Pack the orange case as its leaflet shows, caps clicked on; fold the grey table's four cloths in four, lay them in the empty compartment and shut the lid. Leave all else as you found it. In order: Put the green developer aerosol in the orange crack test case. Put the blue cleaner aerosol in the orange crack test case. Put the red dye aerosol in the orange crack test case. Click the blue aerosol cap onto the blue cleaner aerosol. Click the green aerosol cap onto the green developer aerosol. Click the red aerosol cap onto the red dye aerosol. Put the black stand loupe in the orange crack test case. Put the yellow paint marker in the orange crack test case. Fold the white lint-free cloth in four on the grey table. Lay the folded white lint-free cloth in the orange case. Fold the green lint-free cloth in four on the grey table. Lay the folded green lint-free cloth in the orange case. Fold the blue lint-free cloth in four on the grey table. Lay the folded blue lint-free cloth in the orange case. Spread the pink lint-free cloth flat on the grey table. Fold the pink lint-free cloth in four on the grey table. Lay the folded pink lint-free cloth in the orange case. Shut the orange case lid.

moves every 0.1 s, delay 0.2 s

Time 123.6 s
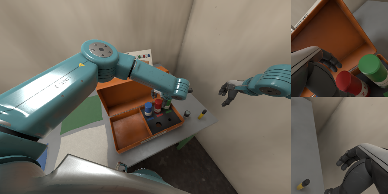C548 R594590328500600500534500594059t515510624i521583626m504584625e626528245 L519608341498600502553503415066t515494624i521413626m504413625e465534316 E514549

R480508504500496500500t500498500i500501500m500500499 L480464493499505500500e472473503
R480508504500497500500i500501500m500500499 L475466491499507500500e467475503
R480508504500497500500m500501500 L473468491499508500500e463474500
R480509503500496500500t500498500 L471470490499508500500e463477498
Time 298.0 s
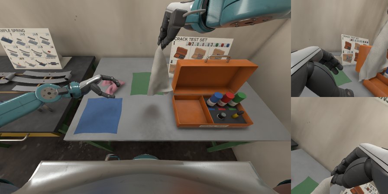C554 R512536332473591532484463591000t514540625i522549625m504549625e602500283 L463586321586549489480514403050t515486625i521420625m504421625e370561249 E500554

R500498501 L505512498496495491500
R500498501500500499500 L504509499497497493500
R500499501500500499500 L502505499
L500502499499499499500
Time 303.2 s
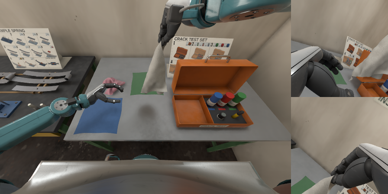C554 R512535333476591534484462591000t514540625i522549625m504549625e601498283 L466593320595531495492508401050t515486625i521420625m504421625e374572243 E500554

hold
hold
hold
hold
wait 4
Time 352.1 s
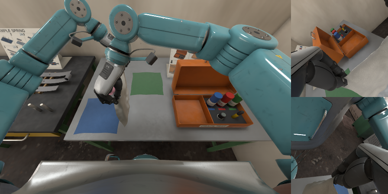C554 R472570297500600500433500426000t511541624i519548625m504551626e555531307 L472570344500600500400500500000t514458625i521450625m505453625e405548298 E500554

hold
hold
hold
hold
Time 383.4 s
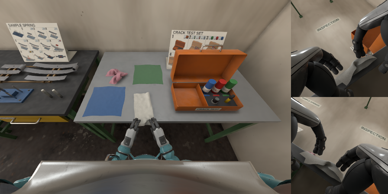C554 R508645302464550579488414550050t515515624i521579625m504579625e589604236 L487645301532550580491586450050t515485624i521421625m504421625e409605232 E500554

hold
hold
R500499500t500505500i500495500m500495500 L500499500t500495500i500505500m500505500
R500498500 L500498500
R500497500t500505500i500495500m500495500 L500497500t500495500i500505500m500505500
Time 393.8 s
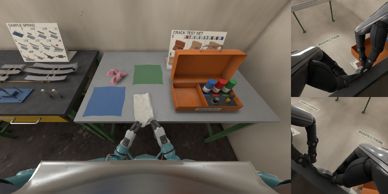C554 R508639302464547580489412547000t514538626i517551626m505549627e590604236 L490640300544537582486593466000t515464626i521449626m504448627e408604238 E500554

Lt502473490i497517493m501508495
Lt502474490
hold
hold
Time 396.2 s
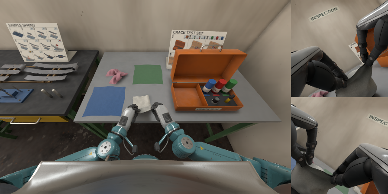C554 R508611313463569562486430570000t514539626i517551626m505549627e600597244 L489613311538567564492571430000t511461625i520453624m504449626e400599237 E500554

R500474513491501499500 L500473513491500500500
R499475513491500499500 L500474514491500500500
R499474513491500500500 L500473514491501500500
R500474513491501500500e492489532 L500473514491501500500
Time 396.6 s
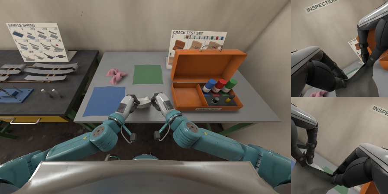C554 R508600318464577553487439578000t514539626i517551626m505549627e598596254 L488601316538574555492562422000t511461625i520454624m504449626e399597248 E500554

R500475513491501500500 L499474514491500500500
R500475514491501499500 L500474515491500500500
R500475514491501499500 L500474515491501500500
R500475515491501500500 L500474516491501500500e507482534
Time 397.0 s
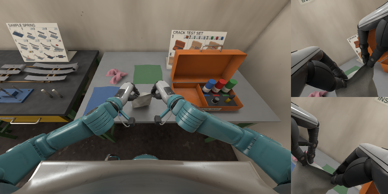C554 R508590323464583543487450586000t514539626i517551626m505549627e595592267 L488591322539581544491551414000t511461625i520454624m504449626e402594261 E500554

R500475515492501500500 L499474516491501500500
R500475515492501500500 L499474516491501500500
R500475515491501500500 L500474515491501500500
R500475514491500500500e489478525 L500474516491500500500
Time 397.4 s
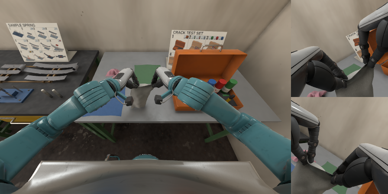C554 R508579329465588533488461591000t514539626i517551626m505549627e589586279 L488580328539586533490539409000t511461625i520454624m504449626e406587275 E500554

R500475514492500500500e489477523 L500474516491500499500
R500476514492501500500e488479520 L500476515491501499500
R500478512493501500500 L500478513492501500500
R500483510494501500500 L500482511494500500500
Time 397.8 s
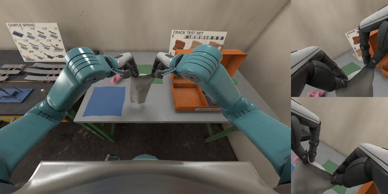C554 R508569334466591521488473596000t514539626i517551626m505549627e584577289 L488569334540589521489527404000t511462625i520454624m504449626e410578286 E500554

R500488508496501500500 L500487508496500500500
R500493504 L500493504
hold
R500500500500500500500 L500500500500500500500
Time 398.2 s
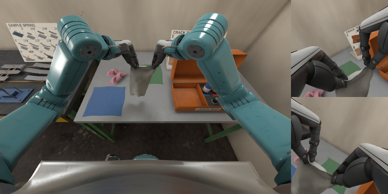C554 R508562339466593513490482598000t514539626i517551626m505549627e579571295 L488562339540591512488518402000t511462625i520454624m504449626e414572292 E500554

hold
hold
hold
hold
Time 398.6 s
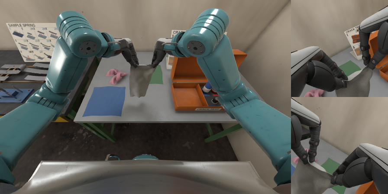C554 R508561339466593513490483598000t514539626i517551626m505549627e579570295 L488561339540591511488517402000t511462625i520454624m504449626e414571293 E500554

hold
hold
hold
hold
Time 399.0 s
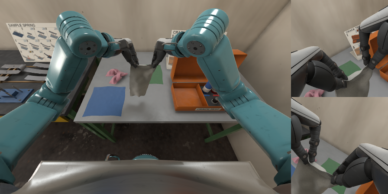C554 R508561339466593513490483598000t514539626i517551626m505549627e579570295 L488561339540591511488517402000t511462625i520454624m504449626e414571293 E500554

hold
hold
hold
hold
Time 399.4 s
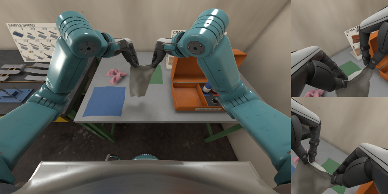C554 R508561339466593513490483598000t514539626i517551626m505549627e579570295 L488561339540591511488517402000t511462625i520454624m504449626e414571293 E500554

hold
B500496500
B501487500
B501475500
B500464501
B500454501
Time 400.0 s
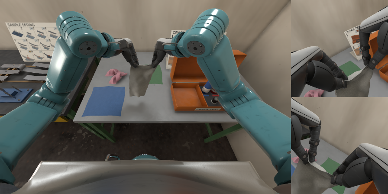C554 R508561339466593513490483598000t514539626i517551626m505549627e580570295 L488561339541591511488517402000t511462625i520454624m504449626e415571293 E500554

B500446501
B500440501
R502500500 B500437501
B500436501
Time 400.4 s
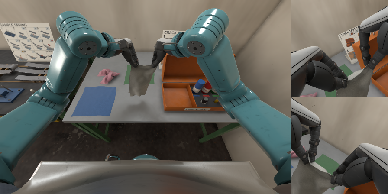C554 R508561339466593513490483598000t514539626i517551626m505549627e580570296 L488561339541591511488517402000t511462625i520454624m504449626e415571293 E500554

B500437501
B500440500
B500446500
B500453501
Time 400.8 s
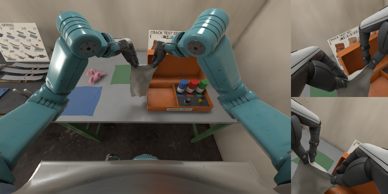C554 R508561339466593513490483598000t514539626i517551626m505549627e579570295 L488561339540591511488517402000t511462625i520454624m504449626e414571293 E500554

B500462501
B500472500
B500484500
hold
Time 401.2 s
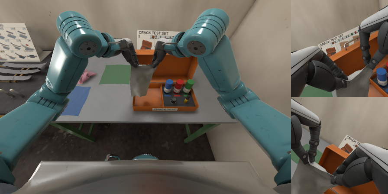C554 R508561339466593513490483598000t514539626i517551626m505549627e579570295 L488561339540591511488517402000t511462625i520454624m504449626e414571293 E500554

hold
hold
hold
hold
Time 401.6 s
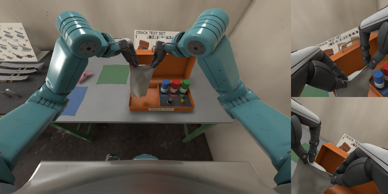C554 R508561339466593513490483598000t514539626i517551626m505549627e579570295 L488561339540591511488517402000t511462625i520454624m504449626e414571293 E500554

hold
L499500500
hold
hold
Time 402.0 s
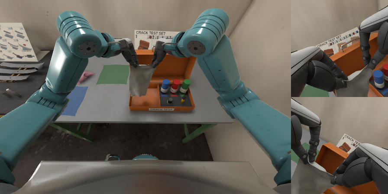C554 R508561339466593513490483598000t514539626i517551626m505549627e579570295 L488561339540591511488517402000t511462625i520454624m504449626e414571293 E500554

hold
hold
hold
hold
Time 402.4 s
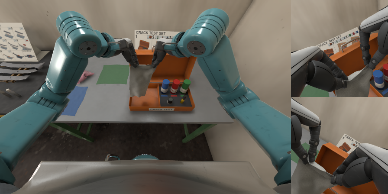C554 R508561339466593513490483598000t514539626i517551626m505549627e579570295 L488561339540591511488517402000t511462625i520454624m504449626e414571293 E500554

hold
hold
hold
hold
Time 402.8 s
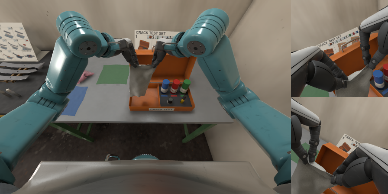C554 R508561339466593513490483598000t514539626i517551626m505549627e579570295 L488561339540591511488517402000t511462625i520454624m504449626e414571293 E500554

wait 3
R500503499 L500503499
R501507499 L501507499
R501511498499500500500 L501511498
R501513497 L501514498499500501500
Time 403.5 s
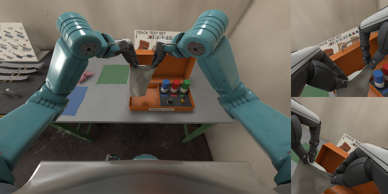C554 R508562339466593513490483598000t514539626i517551626m505549627e579570295 L488562339540591511488517402000t511462625i520454624m504449626e414572293 E500554

R501515497499500499500 L501516497
R502517497 L501517497499500501500
R502517496499500499500 L501518497499500501500
R502517496 L502518497
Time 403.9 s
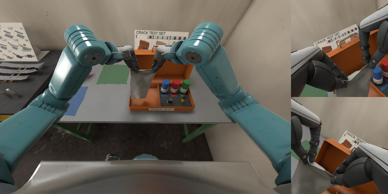C554 R508568337467593512490484598000t514539626i517551626m505549627e581574293 L489568338539591510488516402000t511461625i520454624m504449626e414575291 E500554

R501517497499500499500 L502517497499500501500
R502518498498500499500 L501517497
R502517499 L501517497500500501500
R501518499 L501518498500500501500
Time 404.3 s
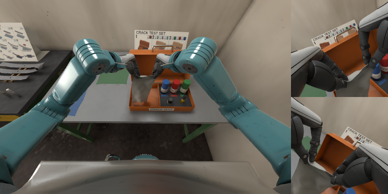C554 R509575336468594511489485598000t514539626i517551626m505549627e583578289 L489575336538592509488514402000t511462625i520454624m504449626e413578287 E500554

R500517501 L501518499
R500517504 L500518501
R500516507 L500517504
R501515509 L500517506
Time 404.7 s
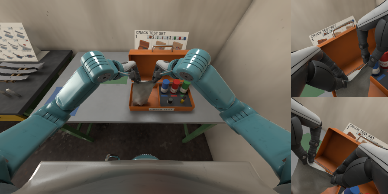C554 R509582336468594510489486598000t514539626i517551626m505549627e584581286 L490583336537592509488514402000t511462625i520454624m504449626e412582284 E500554

R501513511501500500500 L500516508
R500512512 L500514510
R500512513501500500500 L499513512501500500500
R500511513502501500500 L500512513
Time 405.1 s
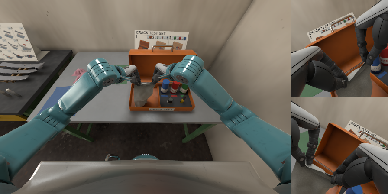C554 R509588340468594510489486598000t514539626i517551626m505549627e585583284 L490590338537592509488514402000t511462625i520454624m504449626e411585281 E500554

R500511513 L500512513501500500500
R500511513501500500500 L500512513502500500500
R500511514 L499512513
R500511514501500500500 L500511513
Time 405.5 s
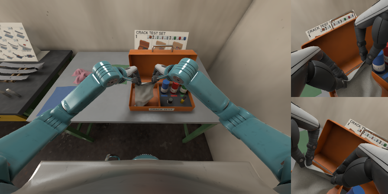C554 R509593346468594512490484598000t514539626i517551626m505549627e585584283 L490595344537592510488515402000t511462625i520454624m504449626e412586280 E500554

R501510514502500500500 L500511514501500500500
R501510514 L500510514502500500500
R500510514501500500500 L500510514
R500509514502500500500e499498502 L500510515501500500500
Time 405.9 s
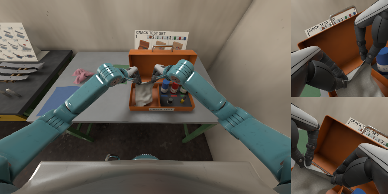C554 R509598352468594513489483598000t514539626i517551626m505549627e584585283 L490600350537592511488517402000t511462625i520454624m504449626e413586280 E500554

R500509514 L500510515502500500500
R501509515 L500509515
R500509515502500500500 L500509515502500500500
R500509515 L500509515e503497504
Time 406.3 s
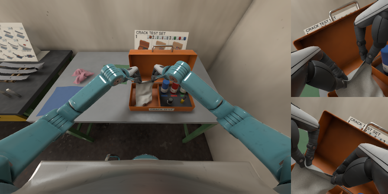C554 R509602358468594515489481598000t514539626i517551626m505549627e583585284 L490604356537592513487519403000t511462625i520454624m504449626e415587281 E500554

R500509515 L500510515502500500500e503497504
R501508515502500500500 L499509515
R501509514 L500509515
R500509514 L500509515502499500500
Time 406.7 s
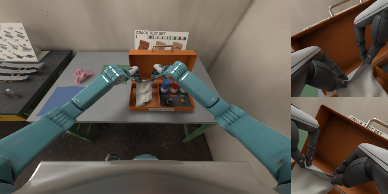C554 R509606365468593516489479597000t514539626i517551626m505549627e580584285 L490608363537592515487521403000t511462625i520454624m504449626e416586283 E500554

R500508514501500501500 L500509514
R500508513502500500500 L500508512
R501506510 L500506510501500500500
R500504507 L500504508
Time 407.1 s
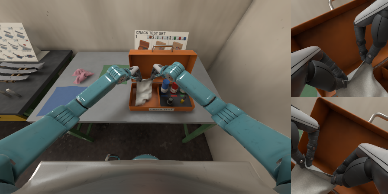C554 R509610370467593518489477597000t514539626i517551626m505549627e578584286 L490612369537591517488523403000t511462625i520454624m504449626e419585284 E500554

R500502504 L499502504501500500500
hold
hold
L500500500
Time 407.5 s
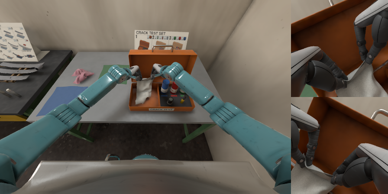C554 R509611373468593519489476597000t514539626i517551626m505549627e576584287 L490613372537591518488524404000t511462625i520454624m504449626e421585285 E500554

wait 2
R500496499 L500496499
R500492497 L500492498
R500487496 L500487497499500500500
R500484495499500500500 L500485496
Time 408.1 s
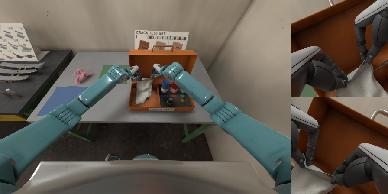C554 R509611373468593519489476597000t514539626i517551626m505549627e576584287 L490613372537591518488524404000t511462625i520454624m504449626e421585285 E500554

R500482494 L500482495499500500500
R500481493 L499481495499500500500
R500480493499500500500 L500479495499500500500
R501479494 L500479495499500500500
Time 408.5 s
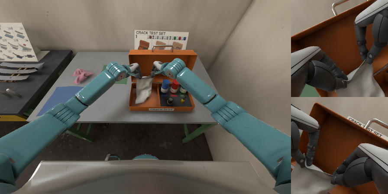C554 R509604371468593518489477597000t514539626i517551626m505549627e578582287 L490607370537591517488523403000t511462625i520454624m504449626e419584286 E500554

R501479494498500500500 L500480495498500500500
R500480494e504491506 L500480496
R500479495499500500500 L500480496
R500479496499500500500 L500480496499501500500
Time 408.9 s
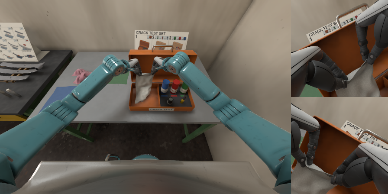C554 R509596368468593517489479597000t514539626i517551626m505549627e579580289 L490598368537591515488521403000t511462625i520454624m504449626e418581288 E500554

R500479497499500500500 L499479497498501500500
R499479497498500500500 L499479498e498488508
R500479497 L500480498e498488508
R500479497499500500500 L500480497499500500500
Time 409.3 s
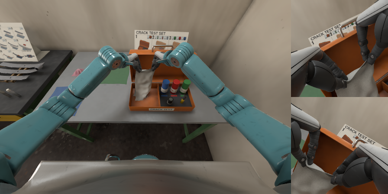C554 R509587366468593516490480597000t514539626i517551626m505549627e580576292 L490589366538592514487520403000t511462625i520454624m504449626e418578290 E500554

R500480497499500500500 L500481497
R500482498499500500500 L500482498499500500500
R500485499499500500500 L500485499499500500500
R500489499 L500490499
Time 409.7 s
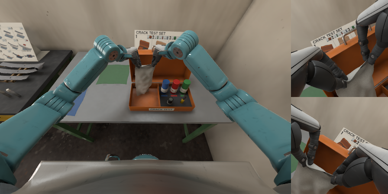C554 R509578365468594514490482598000t514539626i517551626m505549627e579572294 L490581365538592513488518403000t511462625i520454624m504449626e417574293 E500554

L500494499
hold
L500500500
hold
